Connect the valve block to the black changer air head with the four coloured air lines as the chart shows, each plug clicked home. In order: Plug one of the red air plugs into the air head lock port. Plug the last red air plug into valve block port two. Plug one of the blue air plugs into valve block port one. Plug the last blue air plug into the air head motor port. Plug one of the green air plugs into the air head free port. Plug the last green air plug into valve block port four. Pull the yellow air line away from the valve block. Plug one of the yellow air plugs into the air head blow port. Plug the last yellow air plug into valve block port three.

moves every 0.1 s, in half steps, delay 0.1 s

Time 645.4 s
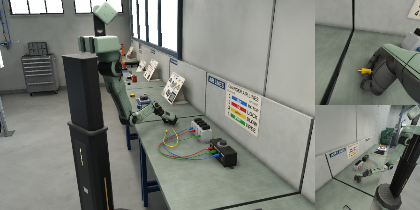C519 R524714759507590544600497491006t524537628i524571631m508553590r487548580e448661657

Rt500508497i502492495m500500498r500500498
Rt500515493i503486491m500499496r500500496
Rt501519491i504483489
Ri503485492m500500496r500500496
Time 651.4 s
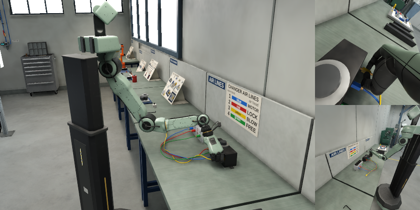C519 R587704586512598516527512404002t523540628i524568632m508554576r487552567e483653617

Rt502515493i503485491
R506500501t503518491i504482489
R498500500t503520489i503480486
R490496500i502480486
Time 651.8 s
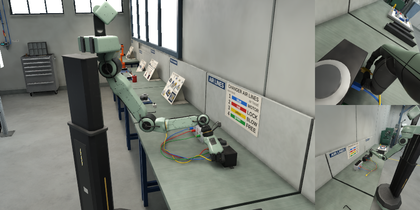C519 R587704586512598516527512404001t524541629i527568632m508554576r487552567e483653617

hold
R498498500t502519490i504481488
R506498501t502515493i503485491m500501499r500500499
R511498504t501510495i502489493
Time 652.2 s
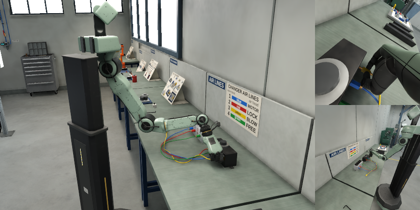C519 R586704586513598516527512404001t524541629i524568632m508554576r487552567e482653617

Ri501489494
R505496503t502511494i501487491
Rt502514493i503486491m500499501r500500501
Rt502516492i503484490
